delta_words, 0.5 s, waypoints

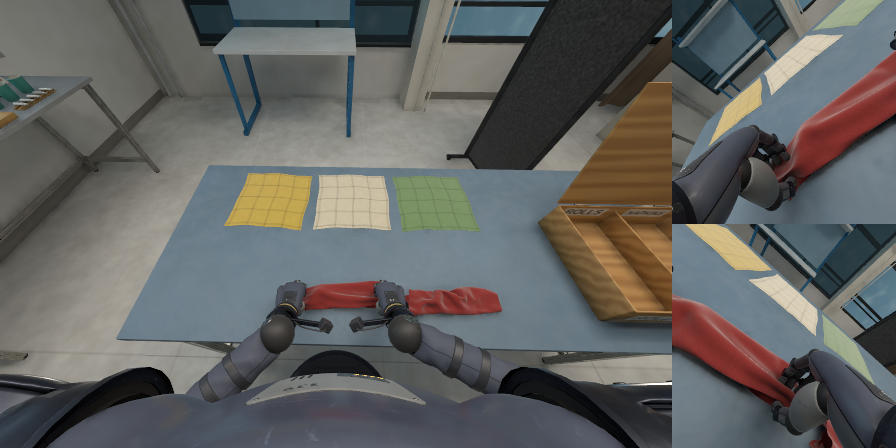R 132 700 210, 0 100 9, 1 -9 100, 25, tips 15 29 122, 21 68 125, 4 70 124, -13 67 121, -28 69 109. L -107 700 209, 0 100 9, -1 9 -100, 25, tips 16 -30 123, 21 -69 125, 4 -70 125, -13 -67 122, -27 -70 110. Base. Head 0 54. Camera 715, 0 81 58, 100 0 0

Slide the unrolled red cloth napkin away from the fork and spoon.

R right 1 down 1 near 1 tipaway 0 close 9t500505500i500495500m500496500r500496500l500496500 L down 1 near 1 tipaway 0 close 10t500495500i500506500m500505500r500503500l500504500 B500500500 E500500
